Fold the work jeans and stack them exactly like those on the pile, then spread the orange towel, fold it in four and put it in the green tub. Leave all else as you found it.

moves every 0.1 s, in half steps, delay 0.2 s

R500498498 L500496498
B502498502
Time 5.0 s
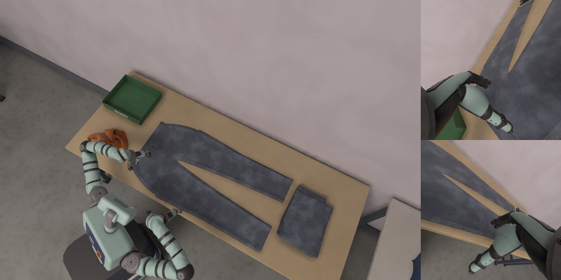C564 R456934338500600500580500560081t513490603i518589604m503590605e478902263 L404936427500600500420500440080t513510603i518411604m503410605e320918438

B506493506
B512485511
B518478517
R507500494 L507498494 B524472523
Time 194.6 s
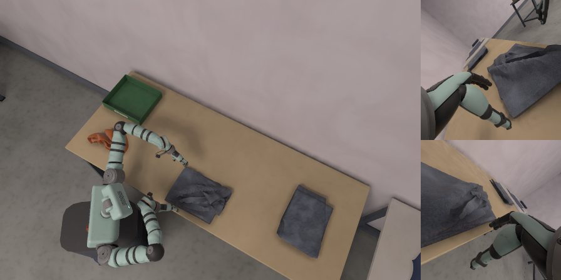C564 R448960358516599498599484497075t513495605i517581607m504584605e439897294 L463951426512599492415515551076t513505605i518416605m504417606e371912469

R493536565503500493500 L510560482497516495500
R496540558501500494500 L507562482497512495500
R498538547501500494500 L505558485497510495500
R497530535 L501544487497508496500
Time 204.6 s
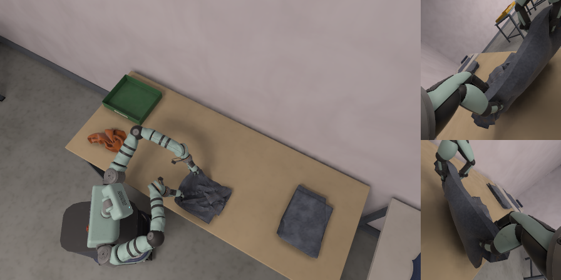C564 R463952373517599498598483489010t517527604i519550607m503548606e438900303 L485953411511599488428517567009t516478605i519456606m504456607e396905459

L499496504
Ri496470486m501488494 L499496504502500500500
hold
R497494495
R499488494t500532484 L502490502
R502482491 L504480499
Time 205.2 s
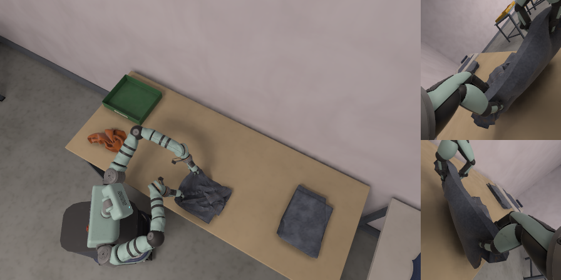C564 R463952373517599498598483489010t517527605i519550607m503548606e438900303 L485953411511599488428516567009t516478605i519456606m504456607e396905459

R506474491 L507470494502498498500
R510464490 L511462492
R514456489 L514454489502500498500
R518450486500502500500 L516448487t501465485
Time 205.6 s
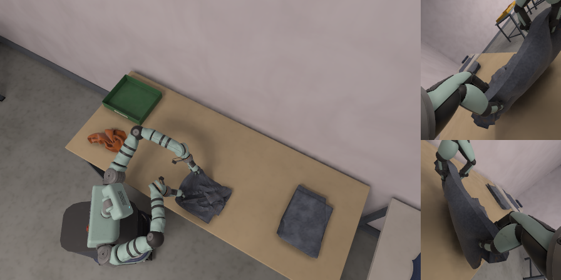C564 R465947372517599498598483489009t517526605i519549607m503548606e438898301 L487948409512599489427517567009t516478605i519456606m504456607e398904458

R520448486 L518446486
R520448486 L518446486
R520448486 L517444484
R520446486 L517446484
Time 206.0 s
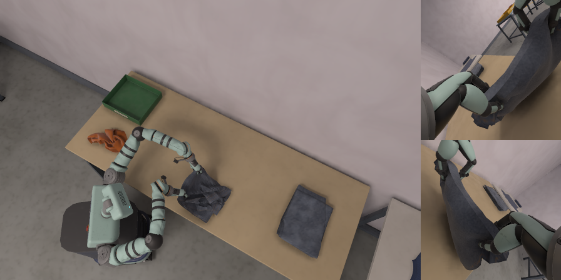C564 R470937370516599497598484488010t516526605i519549607m503548606e437895298 L491938407512599489428517567009t516478605i519456606m504456607e401901454

R519446484 L517446484e532498475
R519448484 L518446486e532502475
R518450486 L518452488e532504475
R514456487 L516458489e528504476
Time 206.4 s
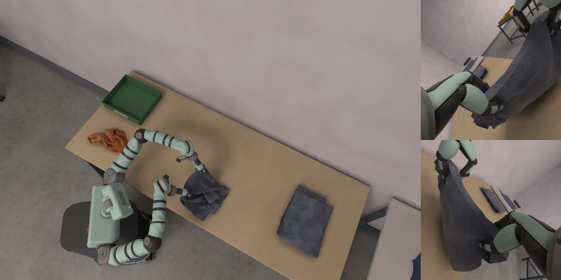C564 R475927367516599498598484488010t516526605i519549607m503548605e436892296 L496927404512599489428517567009t516478605i519456606m504456607e406899449

R508466488 L510466490e524504479
R504476489 L507474493e521508483
R503484493
L498492498
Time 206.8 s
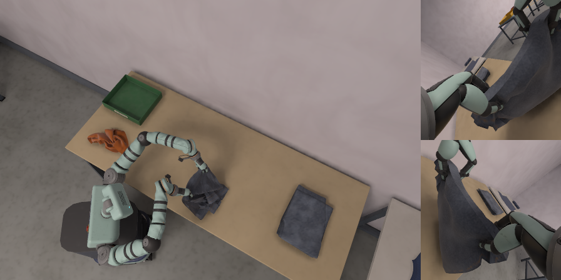C564 R478920365516599498598484488010t516526605i519549607m503547605e435891295 L499920402512599489428517567009t516478605i519456606m504456607e411900445

R495496497
hold
hold
R495494497 L497494496
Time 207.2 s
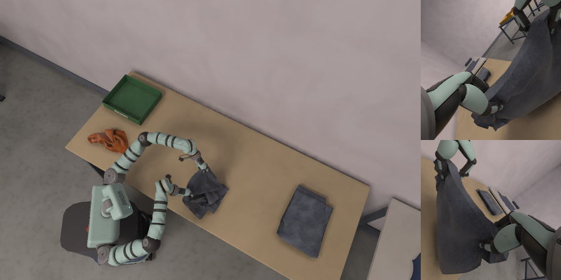C564 R478919365517599498598483488010t516526605i519549607m503547605e435891295 L500920402513599489428517567009t516478605i519456606m504456607e411900445

R493484495e498494500 L495484497502500498500e509506496
R491468496502500498500e490474500 L491468498e511504496
R489454496e482456502 L489452498e511490492
R489446496500500498500e478448504 L489444498e509478484
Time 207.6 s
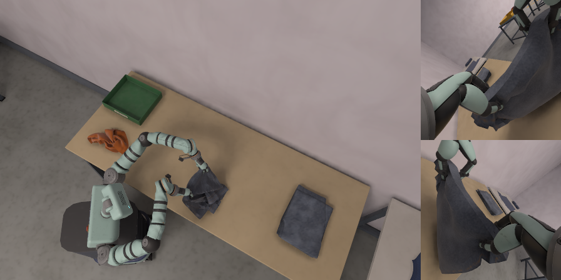C564 R478916365517599498598483488010t516526605i519549607m503547605e433887295 L499917402513599489428517567009t516478605i519456606m504456607e411900445

R493440497e477448509 L493440497502500498500e510474478
R497444496e481456508 L498444498e511474475
R499454496e487462507 L500452498e509472476
R501456496e487464507 L500456498e507470476
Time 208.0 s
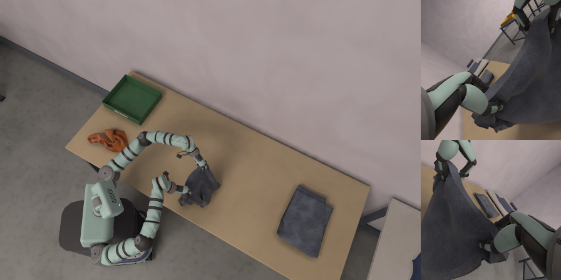C564 R477904365518598498598482488009t516526605i519549607m503547605e427875296 L498904402514598490428518567009t516478605i519456606m504456607e412893442

R499458496e489466506 L498458498e505470476
R497458496e489466506 L495456497e505468474
R497456496e489464508 L498452498e506464470
R497456496e489466508 L498454498500500500500e506464468
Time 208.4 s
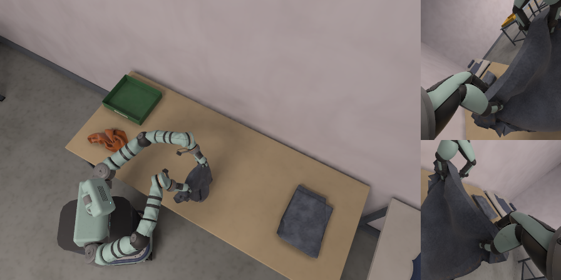C564 R477895365518598498598482488009t516526605i519549607m503547605e424865297 L499895402514598489428518567009t516478605i519456606m504456607e412886438

R499458496e491470508 L498458498e505466466
R501458496e492472510 L500458498e507466464
R499462496e494474509 L500462498e507468464
R499470496e495478507 L498470498e505472466
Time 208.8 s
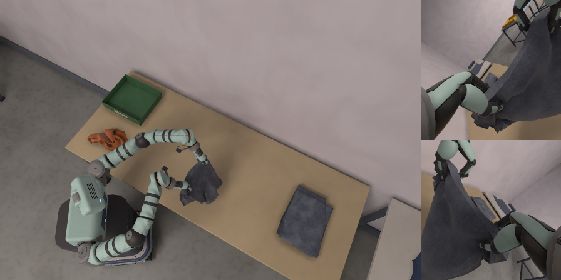C564 R478885365518598498598482488009t516526605i519549607m503547605e421857298 L499886402514598489428518567009t516478605i519456606m504456607e412878432

R500480498500500502500e499484506 L497478496502500500500e507478472
R499492496e503502505 L497490496e508494478
R499500496 L498498498500500500500
hold
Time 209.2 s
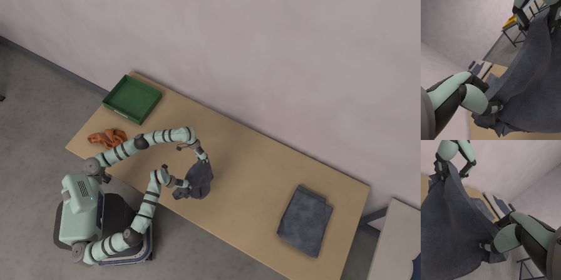C564 R478881365517599498598483488009t516526605i519549607m503547605e420853299 L499882402513599489428517567009t516478605i519456606m504456607e413874428

hold
hold
hold
hold
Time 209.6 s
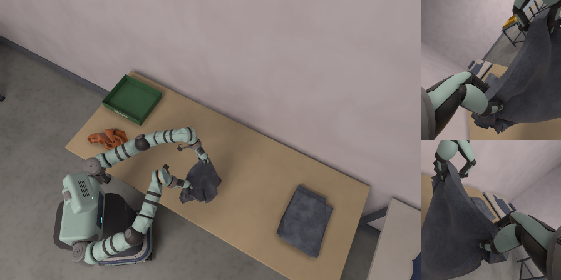C564 R479883365516599498598483488009t516526605i519549607m503547605e421854299 L500883402513599489428517567009t516478605i519456606m504456607e413875428

hold
hold
hold
hold
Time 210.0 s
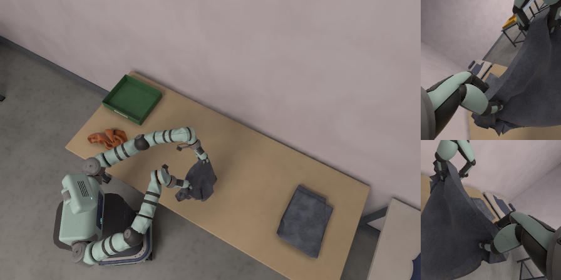C564 R479882365517599498598483488009t516526605i519549607m503547605e421854299 L500883402513599489428517567009t516478605i519456606m504456607e413875428

hold
hold
hold
hold
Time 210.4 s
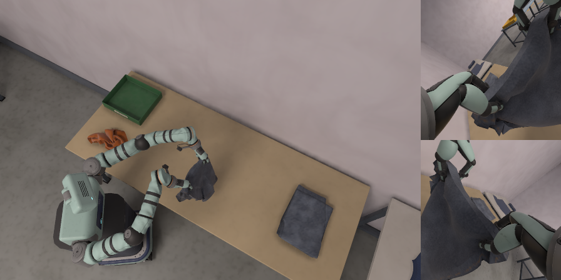C564 R479882365517599498598483488009t516526605i519549607m503547605e421854299 L500883402513599489428517567009t516478605i519456606m504456607e413875428

hold
hold
hold
hold
